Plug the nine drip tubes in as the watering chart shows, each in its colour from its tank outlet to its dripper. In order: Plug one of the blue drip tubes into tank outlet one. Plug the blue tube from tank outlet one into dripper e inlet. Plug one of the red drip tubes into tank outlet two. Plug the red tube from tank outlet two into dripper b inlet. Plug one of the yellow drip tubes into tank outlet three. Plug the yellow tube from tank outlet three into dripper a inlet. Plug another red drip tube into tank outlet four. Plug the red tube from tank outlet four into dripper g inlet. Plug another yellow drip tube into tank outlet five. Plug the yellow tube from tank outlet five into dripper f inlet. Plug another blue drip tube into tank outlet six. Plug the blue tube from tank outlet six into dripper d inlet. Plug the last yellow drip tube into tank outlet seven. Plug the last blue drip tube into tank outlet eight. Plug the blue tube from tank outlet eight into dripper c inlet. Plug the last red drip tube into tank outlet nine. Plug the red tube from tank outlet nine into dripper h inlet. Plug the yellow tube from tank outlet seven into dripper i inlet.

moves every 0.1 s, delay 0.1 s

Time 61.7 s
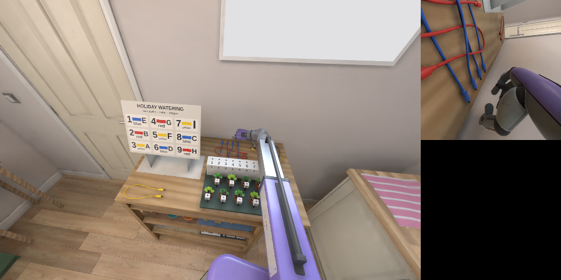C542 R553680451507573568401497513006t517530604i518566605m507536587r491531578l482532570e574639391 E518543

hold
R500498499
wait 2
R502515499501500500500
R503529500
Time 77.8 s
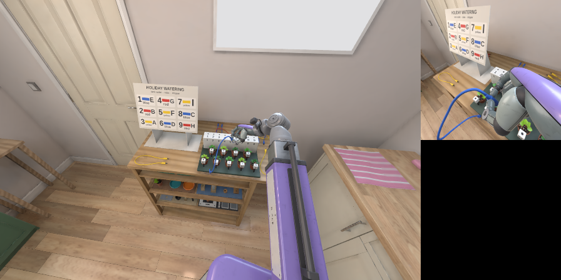C542 R525621381437574477479513597000t518537604i519558604m507532570r492529563l483531556e562590342 E518543

R487522539499500502500
R485521543500500502500
R485519547500499502500
R486516549500498502500
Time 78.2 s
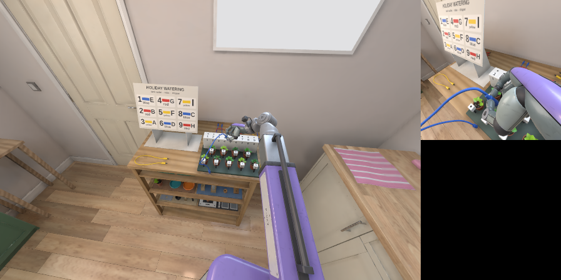C542 R519630396436572474478515596000t518537604i519558604m507532570r492529563l483531556e558597358 E518543

R487515548500499503500
R487516546500499503500
R488519542
R488522540501499502500
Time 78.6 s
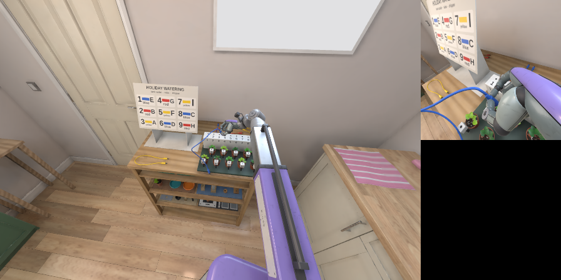C542 R513638417434569471474515595000t518537604i519558604m507532570r492529563l483531556e554606383 E518543

R488524537
R488525535500499502500
R490520527
R493515520
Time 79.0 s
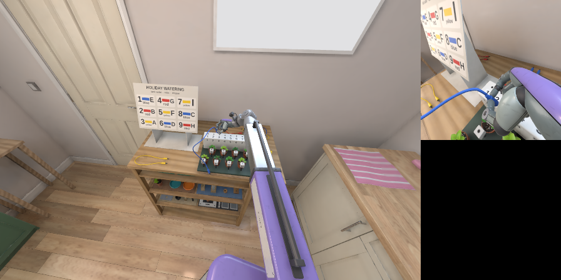C542 R508649432433568469472515595000t518537604i519558604m507532570r492529563l483531556e551615398 E518543

R496511513
R497511512t502517487i503485490m500500499
R497510511t502513491i502489494r499500498l501500499
R498508510t501509493i501492496
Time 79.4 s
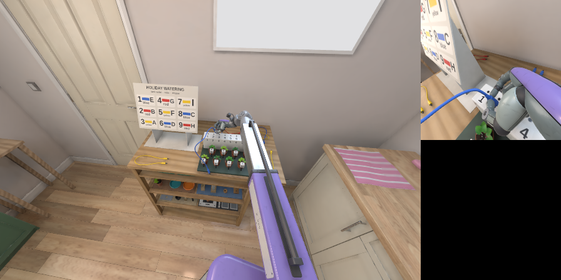C542 R506654439433568470472515595000t518537604i519558604m507532570r492529563l483531556e549619403 E518543

R499504505r499500499l501500500
Ri502491495l501500501
hold
hold
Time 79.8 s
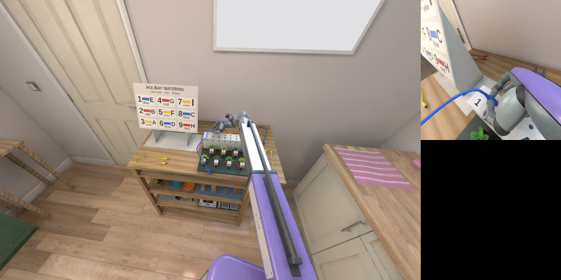C542 R505656441433568470472515595000t518537604i519559605m507532569r492529563l483531555e549620404 E518543

hold
hold
R501498499
R501497499
hold
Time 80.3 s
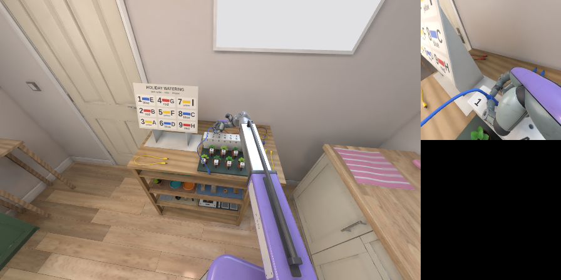C542 R505656441433568470472515595000t517537603i519559605m507532569r492529563l483531555e549620404 E518543

hold
hold
hold
R485501504499504501500
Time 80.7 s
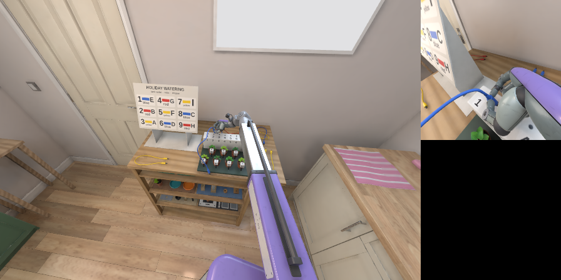C542 R505656441433568470472515595000t517537603i519559605m507532569r492529563l483531555e549620404 E518543

R470504508498507501500
R466506509
R475506507t502510493i502490494l500500502
R487505504500501500500i501491495
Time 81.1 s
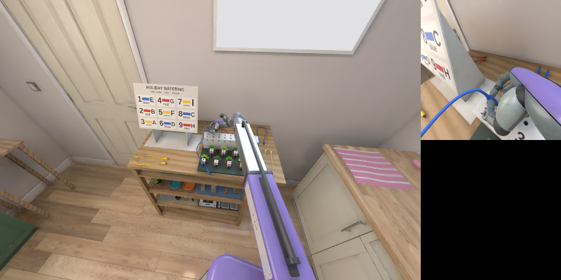C542 R495658444431567472478517596000t517537603i519559605m507532569r492529563l483531555e539622406 E518543

R495504501t501509494
R500503498
R501502498
R501501499
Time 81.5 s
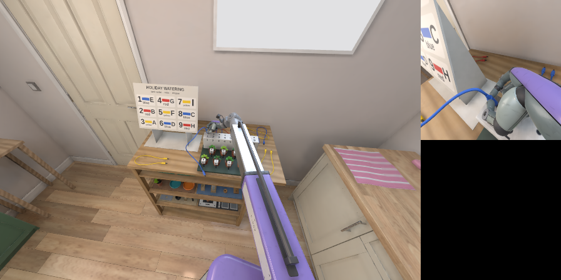C542 R492660445431567473479517596000t517537604i519559605m507532569r492529563l482531556e537624407 E518543

R501502499t502511493i502490494m500500501
R502501499t502513491i503488492
R504501500t502515490i503486491
R506500500t502517488i504484489
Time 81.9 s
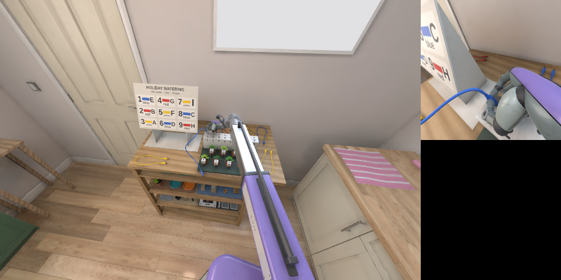C542 R493660445431567473479517596000t518537603i519559604m507532570r492529563l482531556e538624407 E518543

R506500500t502519486i504483487
R506501500t502521485i504481486
R506501499
R505500499i504481486
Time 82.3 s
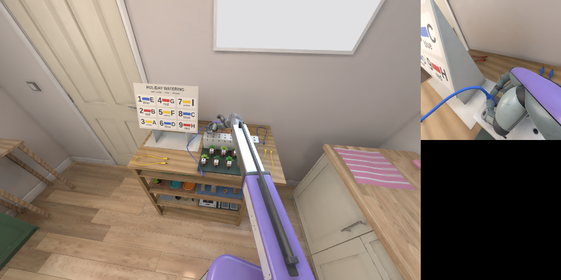C542 R494660446431567473478516596000t519537604i519558604m507532570r492529563l482531556e539624407 E518543

Rt502521484
hold
hold
hold
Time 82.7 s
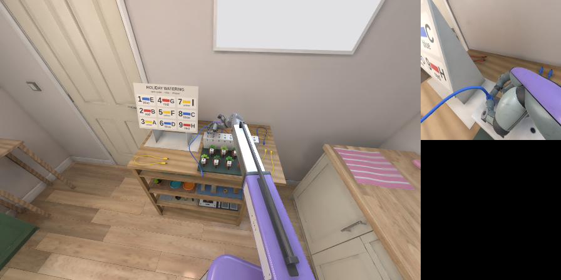C542 R495660446431567473478516596000t519537604i519558604m507532570r492529563l482531556e540624407 E518543

hold
hold
R501501498
R501503499
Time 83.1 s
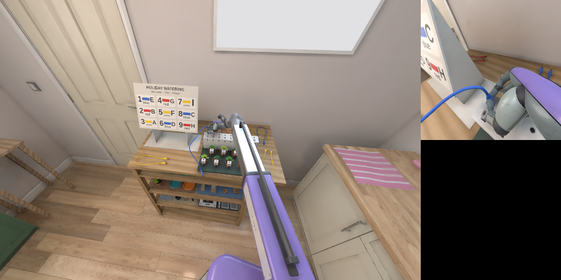C542 R495660446431567473479516596000t519537604i519558604m507532570r492529563l482531556e540624407 E518543

R501504499
R501504499
hold
hold
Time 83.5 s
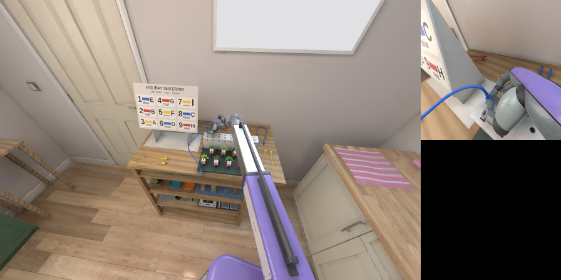C542 R495661446431567473479516596000t519537604i519557603m507532570r492529563l482531556e539625408 E518543

Rt502521482i504483488
hold
hold
hold
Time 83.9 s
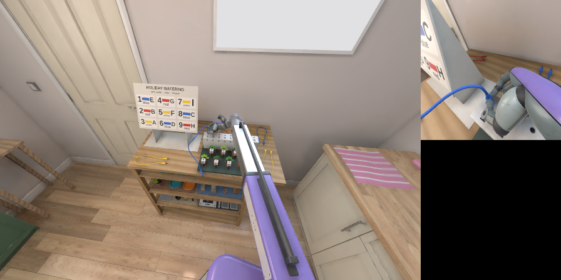C542 R495661446431567473479516596000t519537604i519557603m507532570r492529563l482531556e539625408 E518543

hold
hold
R500503498
R500505498
R500507498
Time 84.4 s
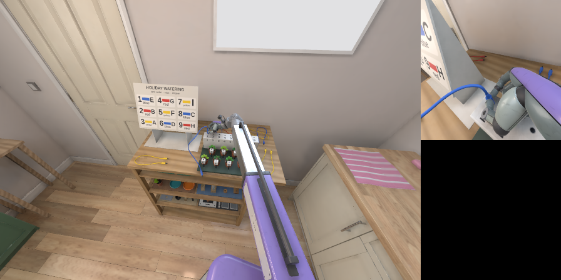C542 R495661446431567473479516596000t520537604i519558603m507532570r492529563l482531556e539625408 E518543

R500508498
R500507498
Rt500516487i503487492
R498501497t500506497i501495498r500500499l501500500
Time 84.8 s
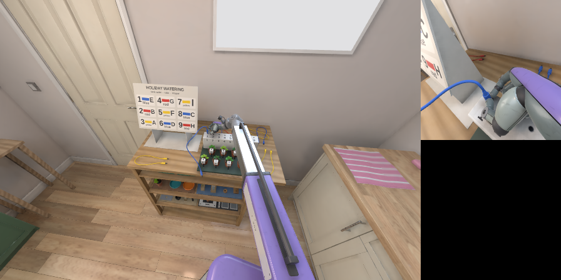C542 R495663446430567473479516596000t520538603i519557603m507532570r492529563l482531556e540626408 E518543

R498499497t500499500i500501500r500500499l499500500
R498498498r499500500l500500501
R498496498t501498500r499500500l500500501
R499493498t501498500i500502501r500500501l501500500
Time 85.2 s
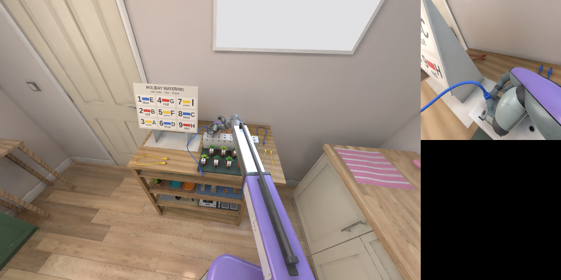C542 R495662446431567473479517596000t519537604i519558603m507532570r491529563l481531556e540626407 E518543

R500490498t500496501i499503501r501500500
R500487498t499495500i499505501m500500504r500500503l501500502
R501486498m500501505r500500503l501500507
R501490499t499499500m499502511r500501509l500501510
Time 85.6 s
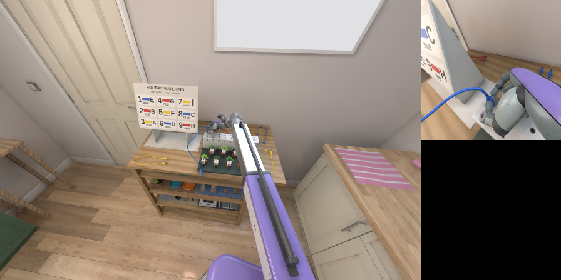C542 R495658446431567473479517596001t519532604i518563604m507532573r492529566l482530559e539622407 E518543

R501495499t499500500m500502507l500501507
Rm500501504
Ri500499500m500501503r499501503l500501502
Rr499501503l500501502
R499499498t499501500m499502506r500502504l500501505
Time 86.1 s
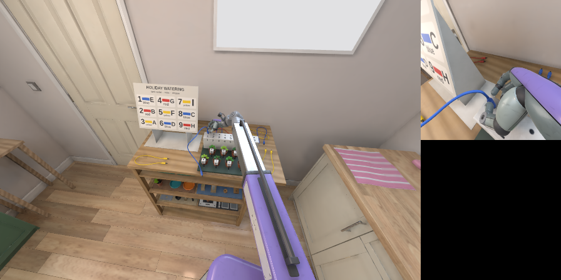C542 R495657446431567473479517596002t518532604i518564605m507534582r491530575l482532566e539621407 E518543

R496499498t500505498i501496498m500501504r500501502l501500503
R495499498t500501500i500499500m500502504r500501502l500500503
Rt500503501i500496500
Rt500502501i501496500
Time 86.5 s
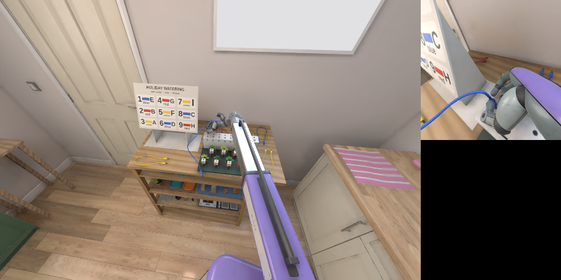C542 R493657446431567473479517596000t518534603i518562604m507536586r491531578l482532570e538621407 E518543

Rt500503500i501496499
Ri500499499
Rt501507496i501492496m500499497r500499497l501500498
Rt501512493i502488492m500498496r500499496l502499496
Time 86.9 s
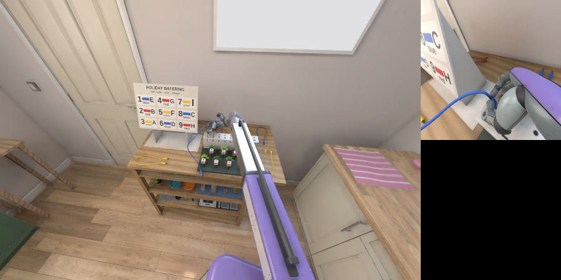C542 R493657446431567473479517596000t518538603i519557603m506536586r491532578l482532570e538622407 E518543

Rm500498496r500499496
R500500499t501509495i502491494m500498496r500499496l502500496
R500503499t500506497i500493496m500498496r500499496l502500496
R501506499t500504498i500495497m500499496r500499496l501499496
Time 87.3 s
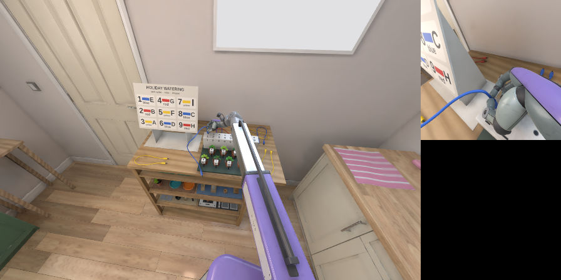C542 R493658446431567473479517596000t518539603i519556603m507534581r492530573l483531564e538622407 E518543

R503508499t500503499i501496498m500499496r500499496l501499496
R504509499t500503499i501497499m500499496r500499496
R504510499t499502500i500498500m500499496r500499496l500501499
R503511499t499501500m500500499r500500497l500501501
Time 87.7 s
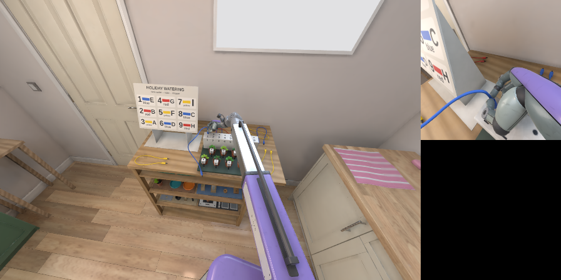C542 R494659446431567473479516596000t519538603i520556602m507533577r492529570l484530560e538623408 E518543

R502512499m500501502r500501500l500501504
R502510499t499501500i500499501m500501504r500501502l500501505
Rm500501505r500501503l500501505
Rm500501504r500500502l500501504
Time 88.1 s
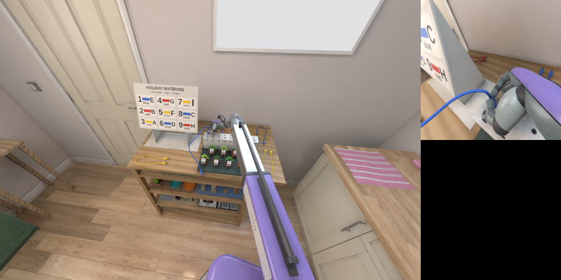C542 R494660447431567474479516596000t519538603i520556602m507533579r492530572l483531564e539624408 E518543

Rm500501503r500500501l500500503
Rr500500501
R501508499m500501501l500500502
R501503499t498498501i499502502m500501502r499500501l500501502
R501499499t498495502i498507503m500501503r499501502l500501502
R501495499t498492502i498510503m500501504r500501503l500501502
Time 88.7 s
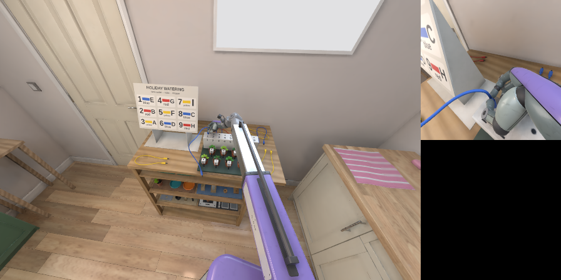C542 R494660446431567473479516596000t519537603i520556602m507535583r491530575l482532567e539624408 E518543

R502492499t500493502i498511504r500501502l500501502
R511491500t500496500l500500502
R521490503t500499499i499502501l500500502
R529482505
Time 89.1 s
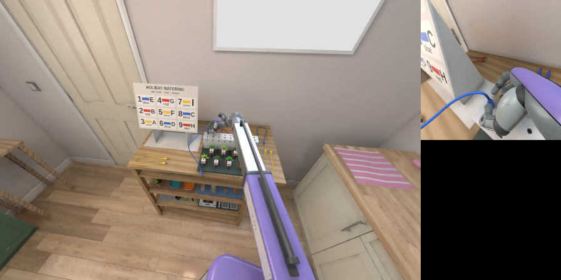C542 R498657447431567473479517596007t517529605i518566606m507536586r491532578l482532569e542621408 E518543

R530471505i500499499
R525457502500501499500
R519450498499503499500t500499500i500501500
R509461488497507496500
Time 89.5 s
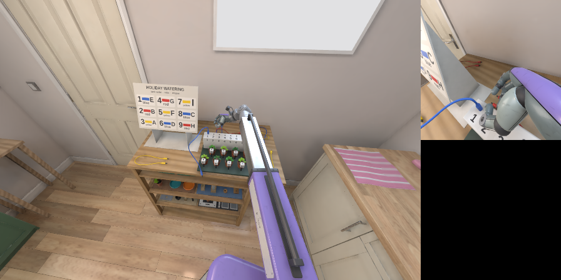C542 R508643448431567474480517597007t517529604i518566605m507536586r491532578l482532570e550608409 E518543

R502479478494512494500
R496498471493515492500
R493508469492517491500
R492513469492517491500
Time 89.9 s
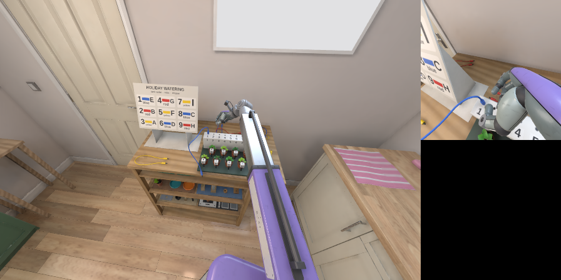C542 R507639440433571480498526597008t517529604i518567605m507536586r491532578l482532570e546601400 E518543

R491514469492517491500
R492514469493516491500
R491514469492516491500
R491513470492516491500
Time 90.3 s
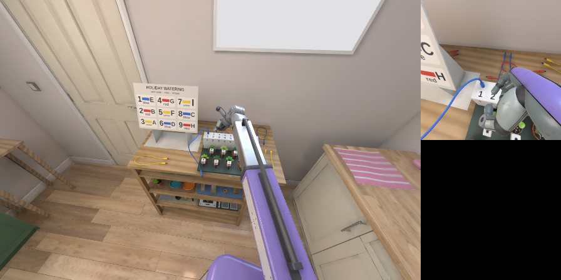C542 R504646427439578488527535590008t517529604i518567605m507536586r491532578l482532570e533602382 E518543

R491513470492516491500
R491514469492516491500
R492514470492516491500
R492514470492516491500
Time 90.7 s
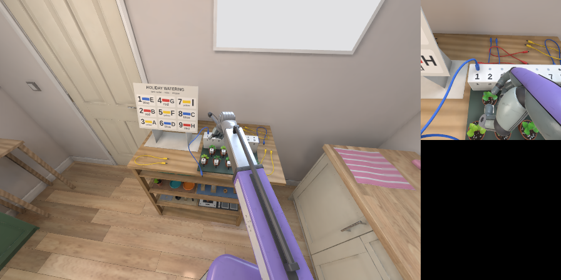C542 R501651417445583492547540579008t517529604i518567605m507536586r491532578l482532570e524603374 E518543

R491514470492517491500
R491514470492517491500
R491514471492516491500
R491514471492516492500
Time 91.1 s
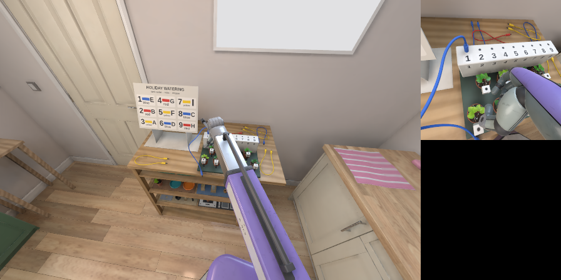C542 R497658405455589494571540558008t517529604i518567605m507536586r491532578l482532570e510606364 E518543

R491514470492516492500
R491514470492516491500
R491514471492516491500
R491514471491516491500
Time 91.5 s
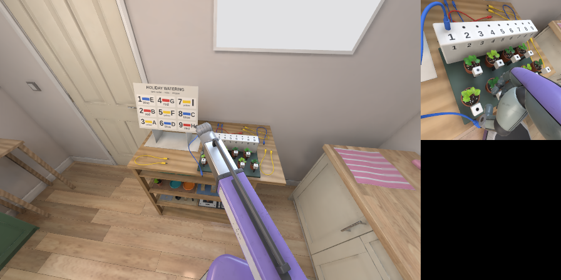C542 R494664393464593495586535537008t517529604i518567605m507536586r491532578l482532570e499610359 E518543

R491515471491517492500
R490514471491517492500
R491515471492516492500
R491515471491516491500
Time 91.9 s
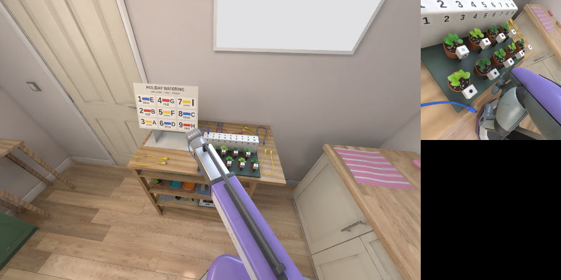C542 R490670382473596492595528512008t517529604i518567605m507536586r491532578l482532570e489615356 E518543

R491514472491516492500
R492512476492514493500
R494509482494510495500
R497505489
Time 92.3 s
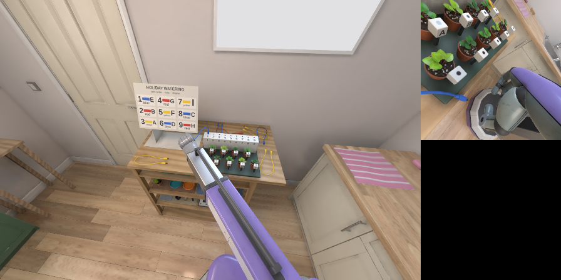C542 R487675372481597487598518491008t517529604i518567605m507536586r491532578l482532570e482621356 E518543

R500502495498502499500
hold
hold
hold
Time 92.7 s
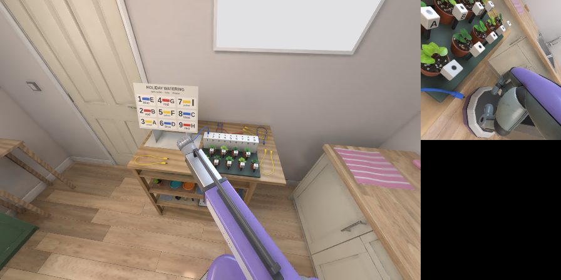C542 R487676371482597485598517489008t517529604i518567605m507536586r491532578l482532570e481622356 E518543

hold
hold
R500500501
hold
hold
R501499499
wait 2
R500506503501497496500
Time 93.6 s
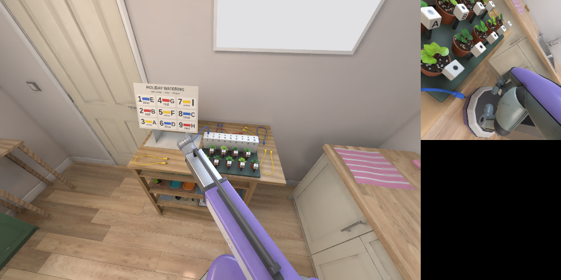C542 R487676372482597485598517489008t517529604i518567605m507536586r491532578l482532570e481622356 E518543

R499514507501493492500
R497522512501490488500
R496525513501488486500
R497523512501489487500
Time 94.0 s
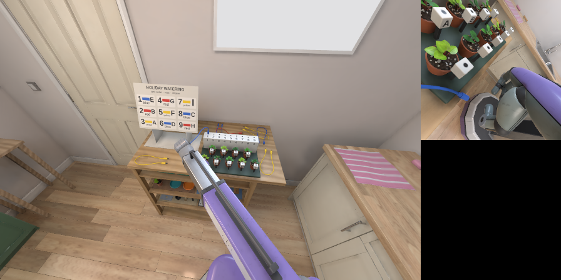C542 R487681374492599485600508497008t517529604i518567605m507536586r491532578l482532570e476628357 E518543

R497518509501491490500
R499510505501495494500
hold
hold
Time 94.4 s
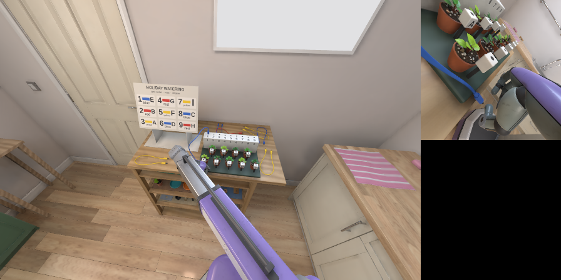C542 R486689378508599486599493509008t517529604i518567605m507536586r491532578l482532570e469638358 E518543

hold
R501501500500501501500
R501504502
R501509505
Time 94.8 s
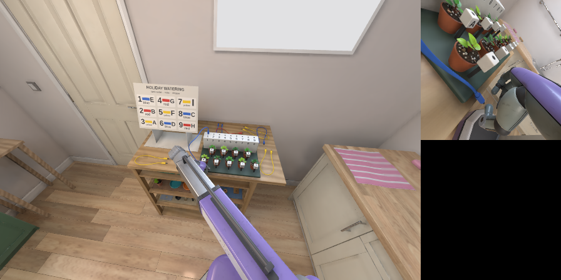C542 R486690379508599486599493509008t517529604i518567605m507536586r491532578l482532570e469639359 E518543

R501513507
R501512506
R502508504
R501504502
